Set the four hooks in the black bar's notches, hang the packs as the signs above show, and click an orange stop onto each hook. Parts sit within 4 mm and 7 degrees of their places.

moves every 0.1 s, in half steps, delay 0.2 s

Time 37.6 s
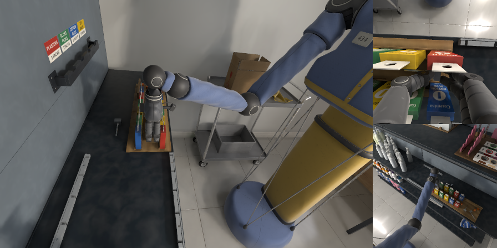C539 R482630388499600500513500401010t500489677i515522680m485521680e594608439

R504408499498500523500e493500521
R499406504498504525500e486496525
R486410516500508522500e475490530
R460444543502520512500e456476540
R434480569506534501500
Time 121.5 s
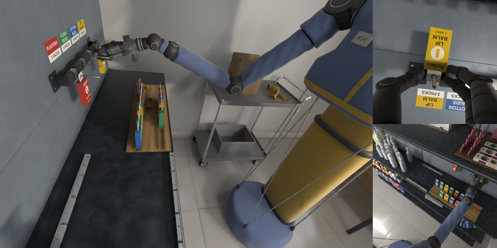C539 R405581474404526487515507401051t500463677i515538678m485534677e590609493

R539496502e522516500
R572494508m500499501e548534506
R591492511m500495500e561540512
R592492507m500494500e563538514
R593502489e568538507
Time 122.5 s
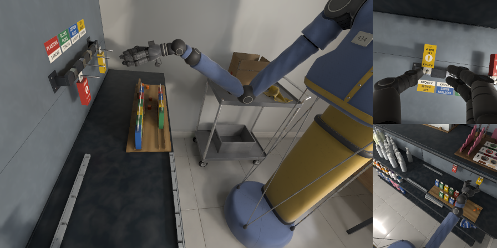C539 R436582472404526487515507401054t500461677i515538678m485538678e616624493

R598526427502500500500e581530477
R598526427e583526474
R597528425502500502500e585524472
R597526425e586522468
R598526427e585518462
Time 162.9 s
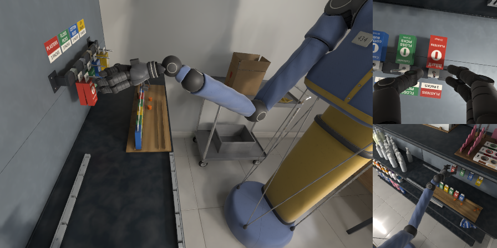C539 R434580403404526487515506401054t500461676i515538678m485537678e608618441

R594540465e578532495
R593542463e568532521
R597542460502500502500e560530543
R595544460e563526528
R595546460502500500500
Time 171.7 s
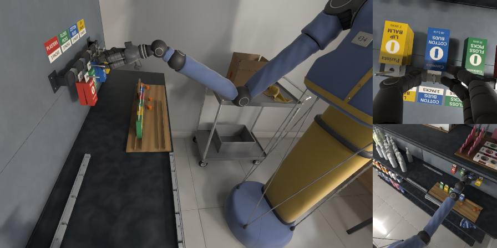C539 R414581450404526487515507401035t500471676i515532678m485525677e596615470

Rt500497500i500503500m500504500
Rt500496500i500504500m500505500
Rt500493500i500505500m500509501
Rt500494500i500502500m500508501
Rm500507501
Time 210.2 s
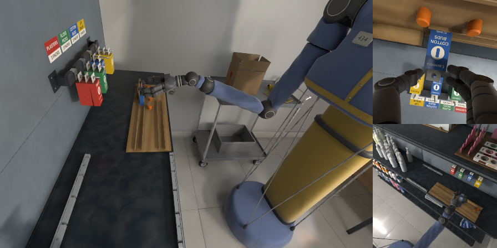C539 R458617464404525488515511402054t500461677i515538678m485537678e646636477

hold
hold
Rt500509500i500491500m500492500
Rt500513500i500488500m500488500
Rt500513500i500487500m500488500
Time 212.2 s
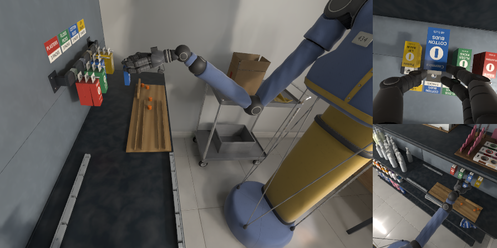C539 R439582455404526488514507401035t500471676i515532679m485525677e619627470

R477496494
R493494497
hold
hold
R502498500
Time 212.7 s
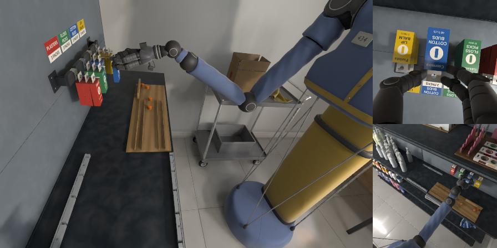C539 R430580453404526488514507401035t500471676i515532679m485525677e608622468

hold
hold
hold
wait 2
R487496494498498502500
R470498491
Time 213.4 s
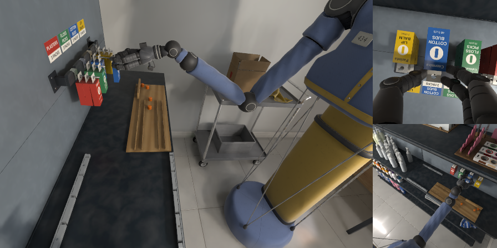C539 R430580453404526488514507401035t500471676i515532679m485525677e608622469

R466498491
R470496493
R477496494e475484494
R481496495e479486493
R491496495e485490496
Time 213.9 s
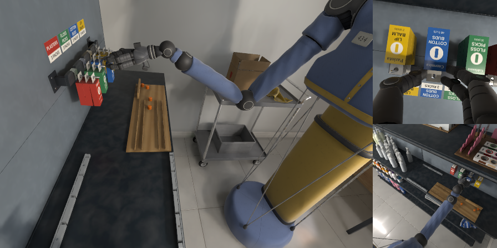C539 R423580452404525487515506401035t500471676i515532679m485525677e603619469

R500496498
hold
hold
Rt500502500i500495499
Rt500499500i500499500
Rt500499500i500502500m500502500
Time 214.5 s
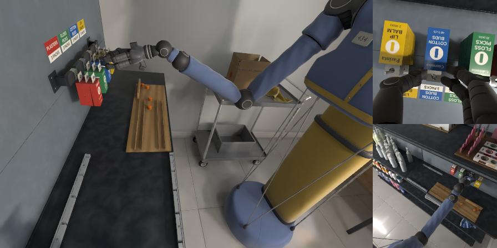C539 R419580451404525487515506401035t500471676i515532679m485525677e601618467

Rt500498500i500503500m500503500
Rt500497500i500504500m500505500
Rt500492500i500507500m500510501
Ri500504500
Ri500501500m500507501
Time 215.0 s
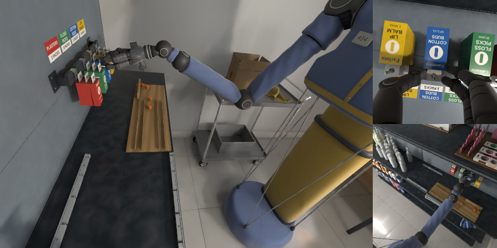C539 R419581451404525487515506401039t500469677i515534679m485527677e601618467

Ri500499499m500504500
hold
R524496500
R560494506502500500500
R584506509506504489500e546528511
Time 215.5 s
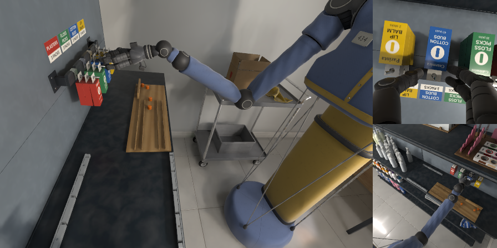C539 R419581451404525487515506401053t500461677i515538678m485537678e601618467

R584528507514508471500
R575548500521510454500
R567562499526510445500
R563570500525506439500
R561572502522500436500
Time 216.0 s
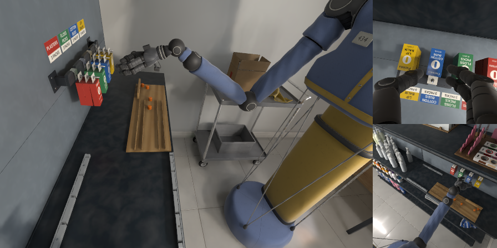C539 R436585453408539493513511401054t500461677i515538678m485537678e609623474

R563570502516494435500
R565570502509488434500
R565570500503486433500
R562570498497484434500e459476426
R551560500495488444500e463476447
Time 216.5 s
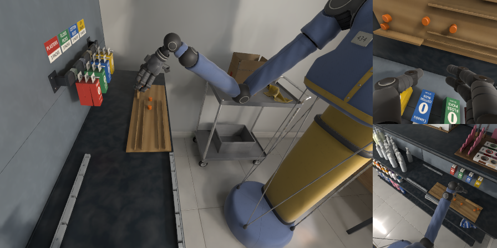C539 R454607454442581504522521405054t500461677i515538678m485537678e600617481

R535540500496492460500
R520518499498496478500
R510502498500498490500
R506498499
hold
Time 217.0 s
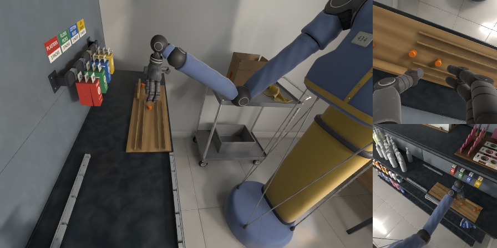C539 R467623455486599498540504408054t500461677i515538678m485537678e594614468

hold
hold
R502512498501500494500t500509500i500492500m500492500
R502526498500500488500t500512500i500488500m500488500
R500532498502502488500t500511500i500488500m500488500
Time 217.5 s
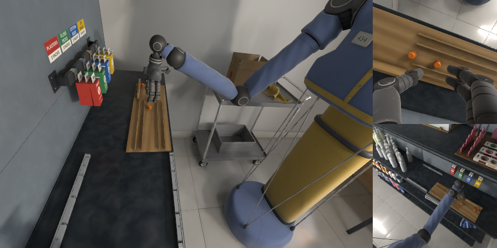C539 R468624455488599498540503409053t500461677i515538678m485537678e594613468

R499530496502502488500t500503499i500498500m500498500
R502528498502500489500t500506498i500496499m500496499
R502526498501500494500t500502500i500499500m500499500
R504524499t500505499i500496499m500496499
R504520497500500500500t500504499i500496499m500496499
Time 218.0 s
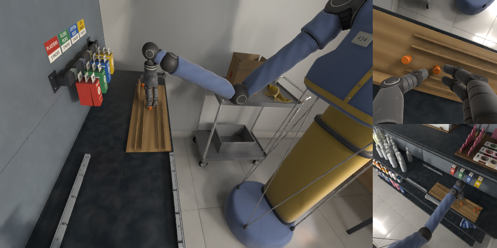C539 R468632454499600500540500408032t500473676i515527678m485527678e590611468

R504516497t500500501i500500501m500499500
R502510498t500497501i500500501
R502504500i500501501
hold
hold
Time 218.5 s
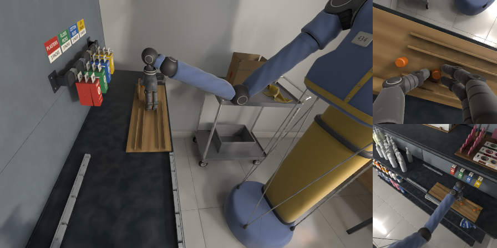C539 R468639454500600500540500408026t500475676i515525678m485524678e591612467

hold
Rt500508500i500492500m500493500
Rt500502500i500499500m500499500
Rt500507498i500494499m500495499
Rt500505500i500495500m500496500
Rt500504500i500495500
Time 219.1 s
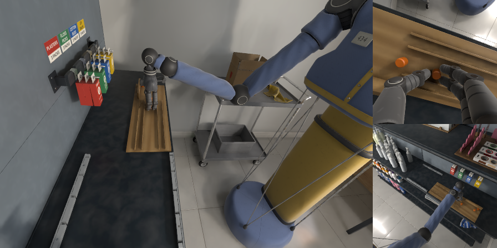C539 R468639454500600500540500408020t500478677i515521678m485521678e592612467

Rt500503501i500496500m500497501
Rt500501500i500499500m500499500
Rt500507497i500495498m500495498
Rt500510496i500493497m500493497
Rm500492497
R504484497500500502500t500510496i500493498m500491497
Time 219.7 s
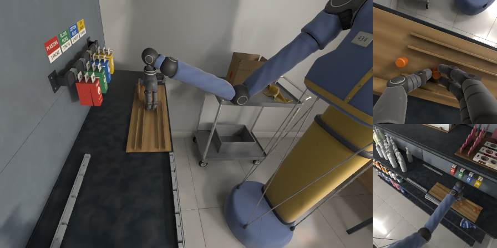C539 R468638454500600500540500408012t500482676i515516678m485518678e592612467

R504462497499500506500t500510495i500493497
R504444497499500508500t500511495i500492497m500490496
R505436495498500511500
R506428475497504517500t500511496
R509422444494510523500t500512495i500492497m500489496e512508486
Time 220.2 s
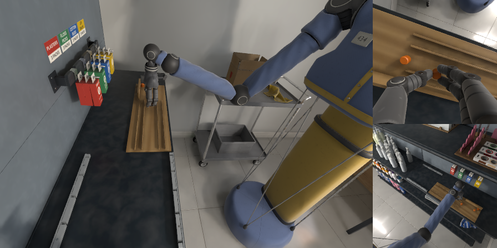C539 R468634454497600499540500408009t500484675i515514677m485517678e592612467

R509416419489512532500e523514478
R506416410486512541500t500514494i500490496m500487495
R498422413485512547500t500515494i500489496m500486495
R487430421482510554500t500516493i500488496
R478440429481508558500m500485494
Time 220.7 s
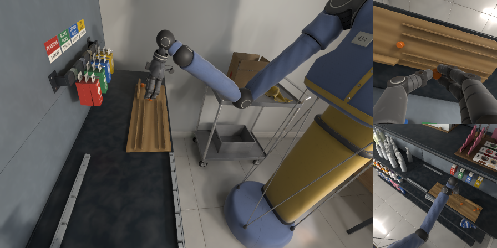C539 R468611439471595493532502405009t500484675i515514677m485517677e597615463

R473448435482506562500
R472454440484504561500
R470458442484504561500e580532455
R465460447482504564500e578526445
R463462445482502564500e571522450
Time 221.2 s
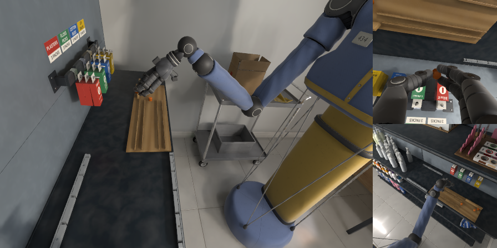C539 R461595420427567483524501403008t500485675i515514677m485517677e613624458

R452462453484500563500e544512473
R435464464486500563500e509502492
R435470474490500552500e487496504
R455482485494498535500e479494507
R477488494497498519500
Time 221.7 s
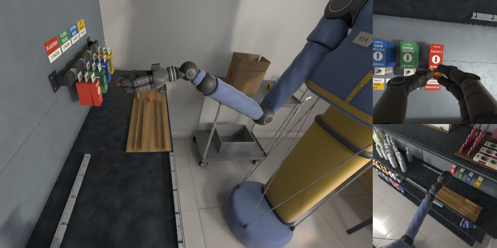C539 R447583407404516479522499402008t500485675i515513677m485517677e625627449

R491494497499500508500
R500496498501500504500t500511496i500493497m500489496
Rt500510496
hold
hold
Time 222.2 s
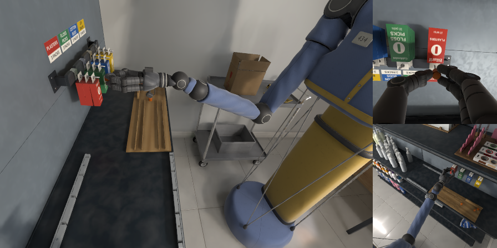C539 R440580405402499478522500402008t500485675i515514677m485517677e623627450

hold
hold
hold
R489496498
R475496496500500502500
R475496496
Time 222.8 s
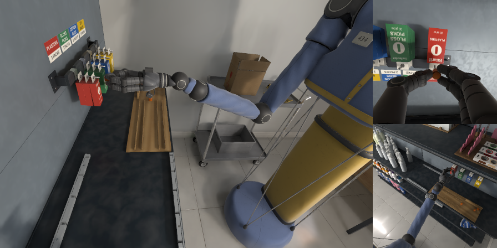C539 R440580405403499478522500402009t500484676i515514677m485517677e623627450

R483498495
R487496496
R489496496
R487496496
R488496498i500493498
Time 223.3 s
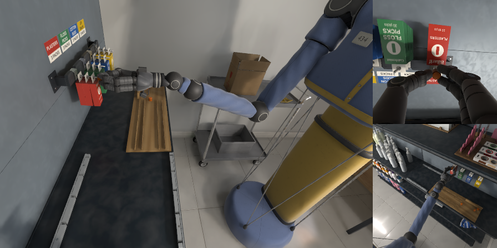C539 R433580404403498478522500403009t500484676i515514677m485517677e617624450

R492498499t500512495
Rt500513495i500491497m500487495
R493498497t500515494i500489496m500485494
Ri500488495m500484494
R496498499
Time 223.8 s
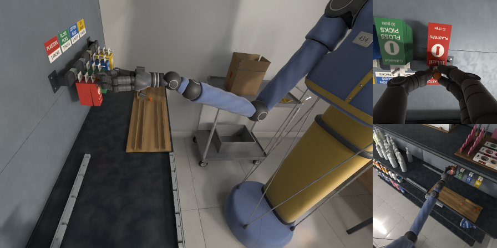C539 R432580404403498478522500403008t500485675i515514677m485517677e615624450

R504496499
R512496500
R512496500
hold
hold
R510498500t500512495i500491496m500488495
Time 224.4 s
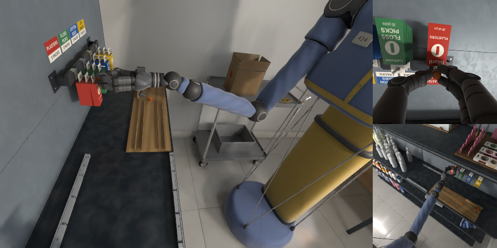C539 R433580404403498478522500402008t500485675i515514677m485517678e616624450

Rt500504499i500497499m500496499
Rt500499500i500501500m500501500
Rt500498500i500502500m500502500
Rt500497499i500503499m500503499
Rt500496499i500504499m500503499
Rt500493501i500508500m500506500
Rt500493501m500506500
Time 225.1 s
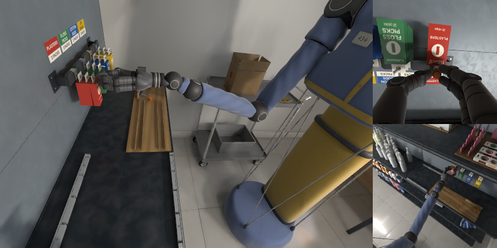C539 R433580405402498478522500402013t500483676i515517678m485520678e617624450

Rm500504500
Rm500499500
R506496499m500498500
R522496500e513504494
R541498505500500498500
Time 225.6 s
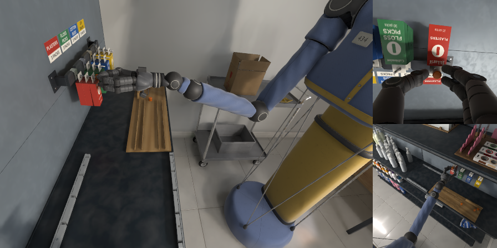C539 R433580405403498478522500402028t500475676i515524678m485526678e617624450

R554506522502500489500
R557514541505502479500
R549532567508502464500
R536544585510502452500e493502530
R529550592511502443500e472492525
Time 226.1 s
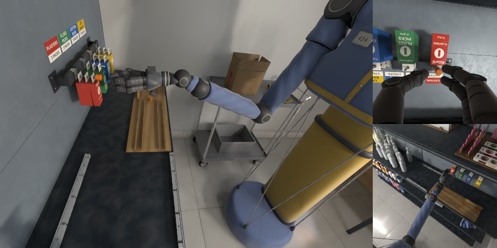C539 R444582410403506478522500402027t500475676i515525678m485524678e625628452

R529550592513502441500e458486517
R529548593513502443500e450480504
R529550593513502441500e442474489
R529548593515500441500
R529550593515500441500
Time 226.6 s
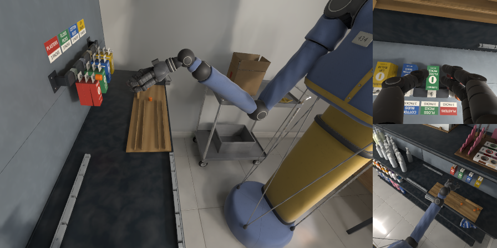C539 R452596432414548482521500402027t500475676i515525678m485524678e620627458

R530552594514500439500
R527550593512500439500
R525550593513498441500
R524548587513498443500
R521534566509498456500
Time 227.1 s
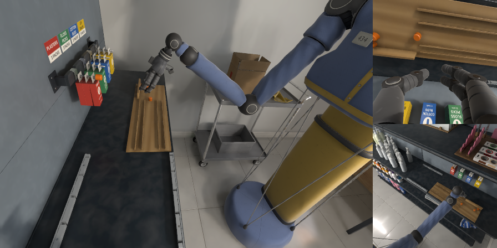C539 R460612457451586490521501402027t500475676i515525678m485524678e604619459

R515518540506500473500
R509506517504500487500
R505500507503500493500
hold
hold
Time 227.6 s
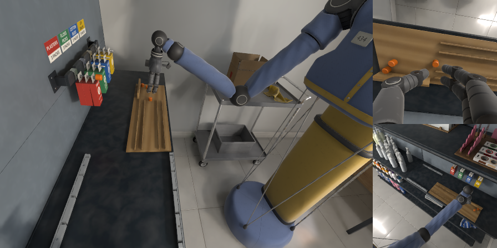C539 R466623475487599497523500403027t500475676i515525678m485524678e593612467

hold
R498524500503500491500
R496548501503500483500
R498550500503500483500
R500540500502500489500
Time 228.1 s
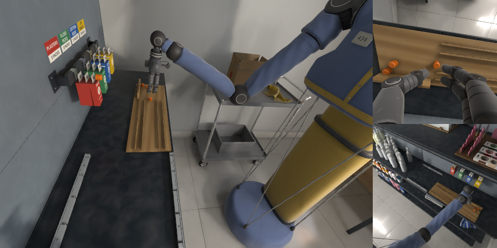C539 R466624476489599498523501403027t500475676i515525678m485524678e591611468

R502528500501500496500
R504520499
R504514499500500500500
R504510499
hold
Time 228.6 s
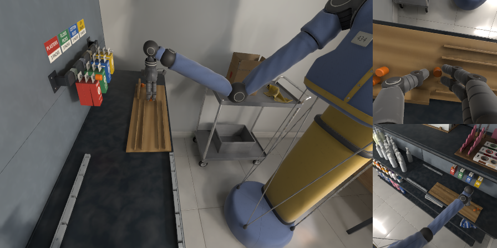C539 R465637476500600500523500403027t500475676i515525678m485524678e590610470

hold
R502496498
hold
Rt500504500i500496500m500496500
Rt500511500i500489500m500489500
Rt500508500i500492500m500493500
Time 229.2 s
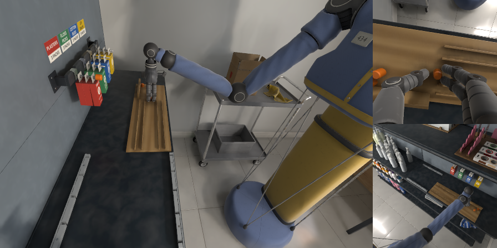C539 R465639476500600500523500403027t500475676i515525678m485524678e590611470

Rt500504499i500496499m500496499
Rt500509496i500493497m500492497
Rt500515493i500489495m500488495
R504492497
R504472499501500504500i500490497m500488496
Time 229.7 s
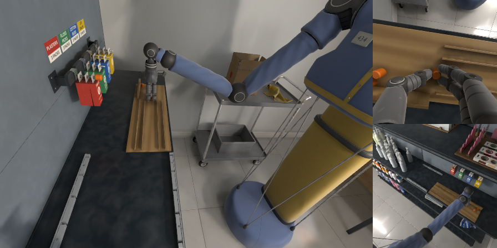C539 R465639476500600500523500403010t500483675i515516677m485517677e590611470

R504450497499500508500t500509496i500494498m500490496
R503436493498500512500
R500432486497500519500
R492430463494502535500t500511496i500493497m500489496
R483430436488502553500
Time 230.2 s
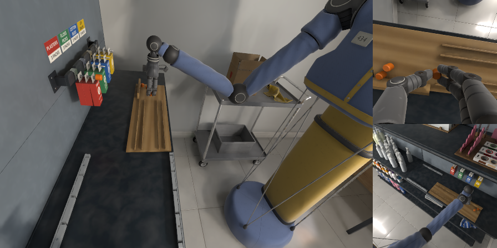C539 R465628476492600499523501403009t500484675i515515677m485517677e591611469

R481428422486502561500t500513495i500492497m500488496
R479428420486502563500t500515494i500490497m500487495
R479432422486502565500t500515493i500490496m500486494
R478434425484500565500i500489496e577534451
R478434425484498565500e576528443
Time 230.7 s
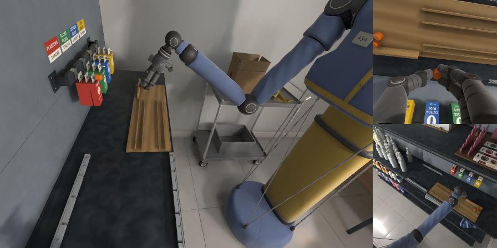C539 R459611460451586490521501402008t500485675i515515677m485517677e604619457

R475432421484498565500e572522446
R473434421484500565500e566518455
R468438426484498565500e552512459
R450442439486498565500e524504474
R434452456490498560500e494496491
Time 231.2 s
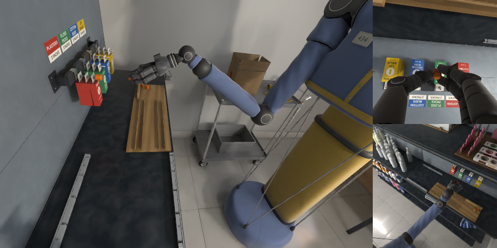C539 R450590438410538480521499402008t500485675i515514677m485516677e623626445

R445468474493500544500
R466484489494500527500
R487492496498500514500
R497494496
hold
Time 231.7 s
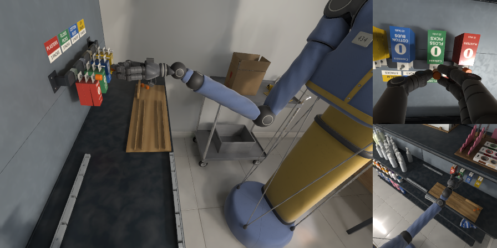C539 R437581430402500478522500402008t500485675i515514677m485516677e623625441

hold
hold
hold
R488494498498500502500
R473492498
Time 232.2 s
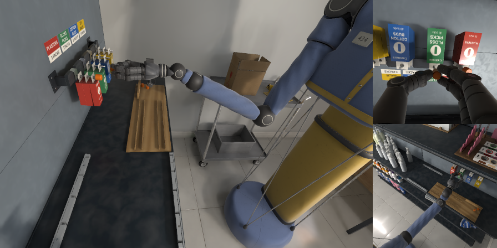C539 R436580430402498478522501402008t500485675i515514677m485516677e623625442

R473492498
R481496497
R487496496t500512495i500491496m500487495e479490497
R489494496t500509497i500494498m500490497e479490497
R487494494e480490501
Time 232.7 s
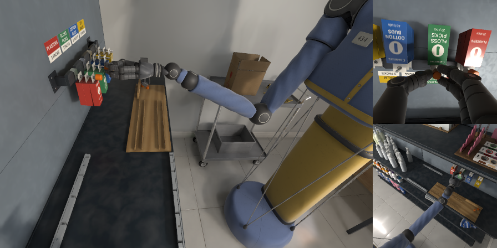C539 R430580430402497478522500402008t500485675i515514677m485516677e618623443

R487496496m500490496e480490503
R493496497e486494502
Rt500511496i500492497m500488496e488496502
Rt500513494i500490496m500487495
Rt500514493i500489495m500485494
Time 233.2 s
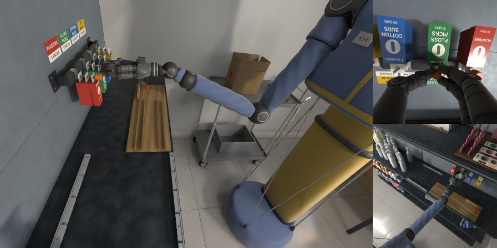C539 R428579429402497478522500402008t500485675i515515677m485517677e615622442

Rt500514494
R504498497i500489496
R510498500
R510496500
Rt500509496i500493497m500490496
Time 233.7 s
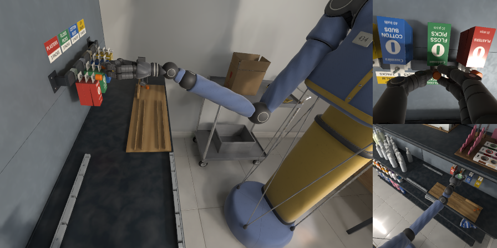C539 R428580429402497478522500402008t500485675i515514676m485516677e616622442

Rt500511496i500492497m500489496
Rt500513495i500491496m500487495
R508496499500498500500t500515494i500489496m500486495
Rt500511495i500492497m500489496
Rt500504499i500497499m500496499
Rt500499500i500501500m500501500
